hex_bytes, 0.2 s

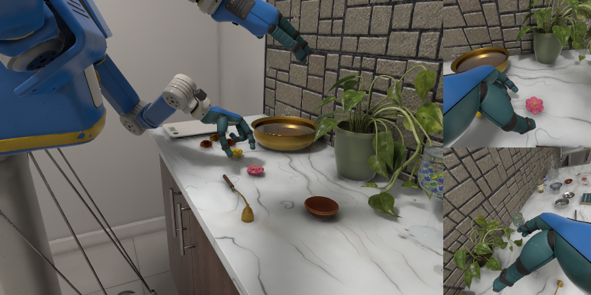R 109 29 622, 55 55 63, 60 27 -76, 96, tips 15 -12 123, 21 106 124, 4 106 125. L 47 306 799, 36 82 -45, -78 0 -62, 44, tips 15 -7 124, 15 -86 125, 6 -44 74. Camera 373, -1 35 94, 100 2 0

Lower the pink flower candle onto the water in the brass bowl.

8008008008008008000008008008008008008008008008008257AA8FD7EE7FC8168B3800800800800800800800800800
